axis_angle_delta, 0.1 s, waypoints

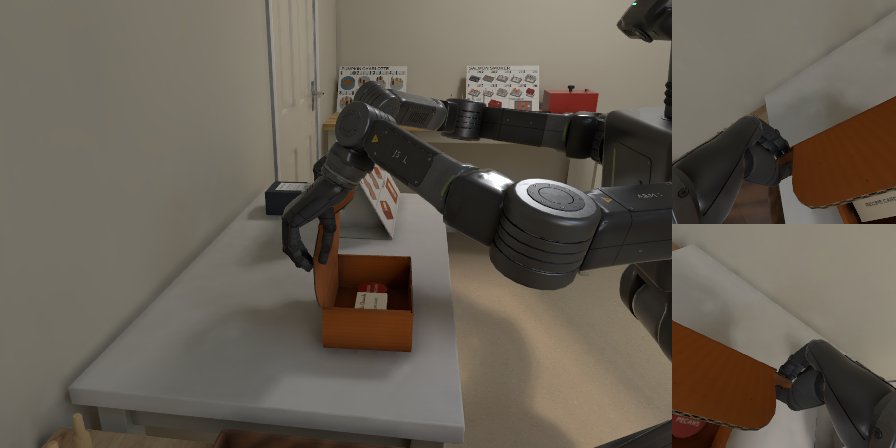R 618 -129 984, -12 2 -99, 98 -15 -12, 5, tips 15 36 125, 21 56 126, 4 57 125, -13 59 121, -28 60 109. L 620 152 985, -12 -2 -99, -98 -13 12, 7, tips 15 -36 125, 21 -58 126, 4 -58 125, -13 -58 122, -27 -60 109. Base. Camera 492 924 1330, 11 -93 -35, -99 -12 -1

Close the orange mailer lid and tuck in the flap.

right position: -0.6 0.1 0.0; rotation: 0.08 0.18 -0.98 14.4; gripper: 0.0; thumb: 0.0 0.5 0.0; index: 0.0 -0.4 0.0; middle: 0.0 -0.5 0.0; ring: 0.0 -0.5 0.0; little: 0.0 -0.8 0.0
left position: -0.6 -0.1 0.0; rotation: -0.07 0.19 0.98 14.4; gripper: 0.1; thumb: -0.1 -0.1 0.0; index: 0.0 0.6 0.0; middle: 0.0 0.6 0.0; ring: 0.0 0.2 0.0; little: 0.0 0.7 0.0
base: 0.0 0.0 0.0
